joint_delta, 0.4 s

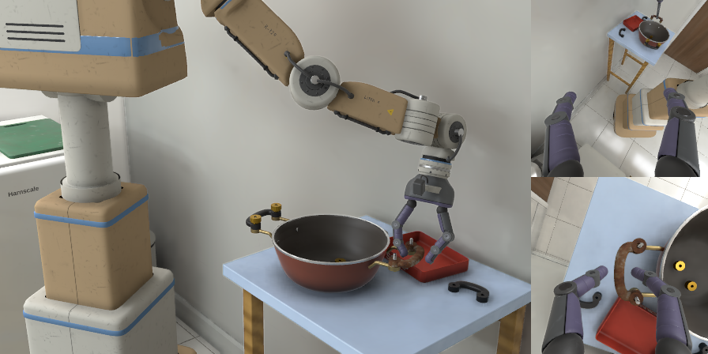R joints -5 42 69 40 -38 -88 -113, 18 -701 901, -34 9 -94, 26 97 0, 34, tips 0 -26 146, 0 25 147. L joints 55 37 -44 101 -81 10 152, 360 96 1158, -9 -74 -66, -98 -5 19, 126, tips 0 75 146, 0 -74 147. Torso joints 701. Base. Camera -1151 -808 1459, 89 31 -33, 33 -94 -1

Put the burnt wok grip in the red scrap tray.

R499500494494506511498493t500505500i500495500 B500500500
